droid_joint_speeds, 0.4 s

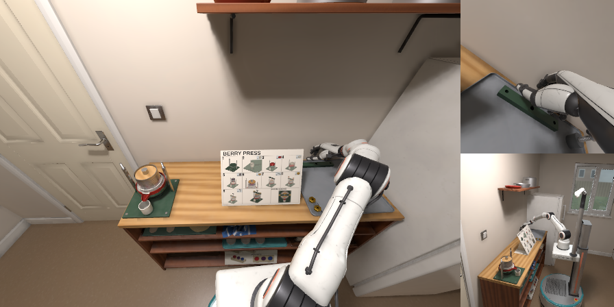R joints 46 57 59 37 46 -89, 714 -493 59, 13 -1 -99, 99 -3 13, 41, tips 94 87 152, 37 153 173, 10 146 185, -18 81 155, -31 61 119. Torso joints 519. Base. Camera 24 147 775, 75 -7 -65, -9 -100 0

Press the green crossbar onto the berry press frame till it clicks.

[0.02, -0.01, 0.06, 0.00, 0.00, -0.05, 0.74, -0.026, 0.056, -0.043, -0.003, -0.026, 0.021, 0.001, 0.015, -0.010, -0.002, 0.113, -0.024, -0.035, 0.182, -0.037, 0.000, -0.003, 0.000, -0.005]
